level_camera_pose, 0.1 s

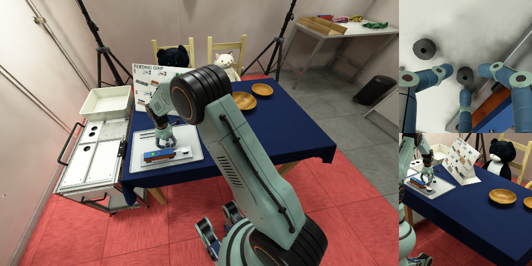R -180 649 451, 0 100 0, 22 0 -98, 39, tips 0 -28 146, 24 14 147, -24 14 146. Camera 678, 0 78 63, 100 0 0
R455662363500600500522500402039t500500500i500500500m500500500

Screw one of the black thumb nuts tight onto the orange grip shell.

R455664363500600500522500402040
